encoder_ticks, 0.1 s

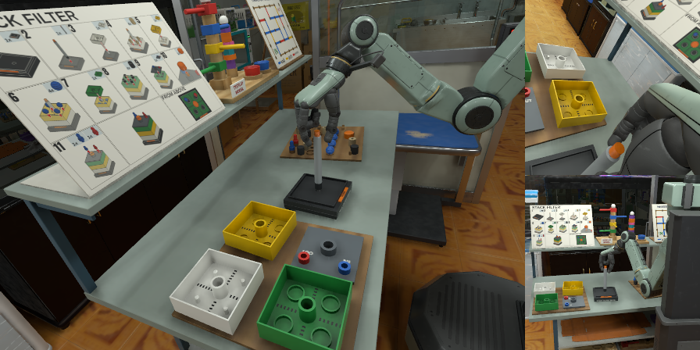R joints -20 22 110 21 -98 -15, 578 282 189, -6 10 -99, 69 72 3, 19, tips 20 30 148, 20 83 150, 8 53 85, -13 49 79. Torso joints 715. Base. Camera 316 914 494, 50 -70 -50, -85 -52 -12
1823,2304,3302,2287,930,1880,19,20,30,148,20,83,150,8,53,85,-13,49,79,715,0,0,2048

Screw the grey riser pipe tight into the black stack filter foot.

1823,2303,3301,2287,932,1879,19,20,30,148,20,82,150,8,53,88,-13,49,80,718,0,0,2048
